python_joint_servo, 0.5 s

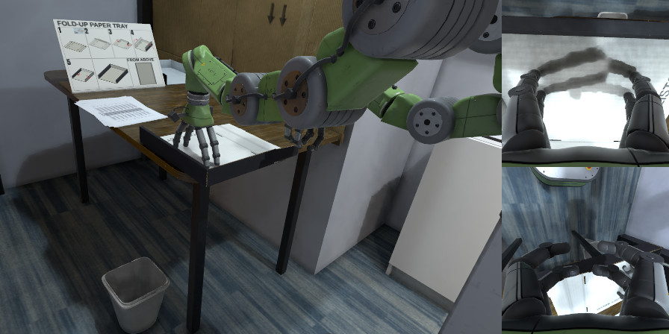R joints 6 -40 92 56 77 -140 -34, 431 -140 825, 0 38 -93, 1 93 38, 35, tips 19 -26 130, 18 24 133, -18 17 127, -18 -17 127. L joints -14 41 17 38 41 -120 -124, 645 54 765, 0 0 -100, 100 2 0, 126, tips 19 73 147, 18 -75 147, -18 -75 147, -18 74 147. Torso joints 613. Base. Camera -82 590 1182, 61 -65 -44, -68 -72 12
right.servo_j([0.105, -0.691, 1.610, 0.977, 1.352, -2.448, -0.586])
right.gripper.move(0.035)
right.move_thumb(0.019, -0.026, 0.130)
right.move_index(0.018, 0.024, 0.133)
right.move_middle(-0.018, 0.017, 0.127)
right.move_ring(-0.018, -0.017, 0.127)
left.servo_j([-0.250, 0.723, 0.301, 0.670, 0.710, -2.092, -2.158])
left.gripper.move(0.126)
left.move_thumb(0.019, 0.073, 0.147)
left.move_index(0.018, -0.075, 0.147)
left.move_middle(-0.018, -0.075, 0.147)
left.move_ring(-0.018, 0.074, 0.147)
torso.move(0.613)
base.move(0.000, 0.000, 0.000)

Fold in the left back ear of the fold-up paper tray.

right.servo_j([0.102, -0.678, 1.606, 0.966, 1.350, -2.448, -0.587])
right.gripper.move(0.036)
right.move_thumb(0.019, -0.025, 0.130)
right.move_index(0.018, 0.026, 0.130)
right.move_middle(-0.018, 0.026, 0.130)
right.move_ring(-0.018, -0.026, 0.130)
left.servo_j([-0.249, 0.701, 0.278, 0.684, 0.691, -2.049, -2.217])
left.move_thumb(0.018, 0.075, 0.147)
left.move_index(0.018, -0.073, 0.147)
left.move_middle(-0.018, -0.074, 0.147)
torso.move(0.612)
